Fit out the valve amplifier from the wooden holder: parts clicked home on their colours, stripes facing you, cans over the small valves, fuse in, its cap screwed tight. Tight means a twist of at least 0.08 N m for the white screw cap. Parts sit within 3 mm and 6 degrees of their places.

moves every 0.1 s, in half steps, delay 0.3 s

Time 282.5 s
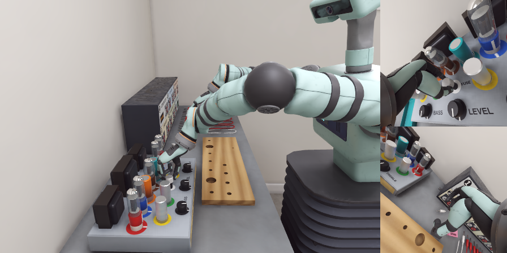C520 R512578488500600500400500505033t512508592i512571593m505536562e578545547 L482600409500600500594500534009t513475604i513446605m505462553e538522360

hold
L503496498502520499500e501502486
L503496498502540499500
L503496498500544500500
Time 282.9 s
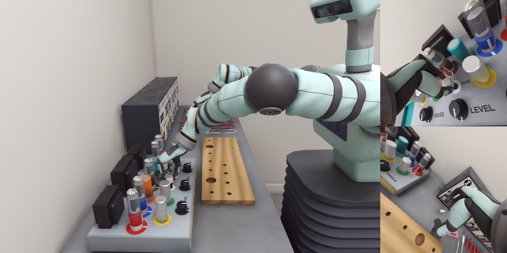C520 R512578488500600500400500505033t512508592i512571593m506536562e578545547 L482600409500600499596500530009t513475604i513445605m505462553e538522358

L503496498500542500500
L503494498500526500500
hold
hold
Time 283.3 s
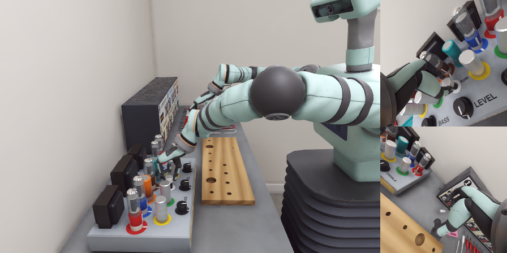C520 R512578488500600500400500505033t512508592i512571593m506536562e579545547 L482600409500600499600500503009t513475604i513445605m505462553e539522352

L503496501502500499500
hold
L503494498500510500500
L503494498500528500500
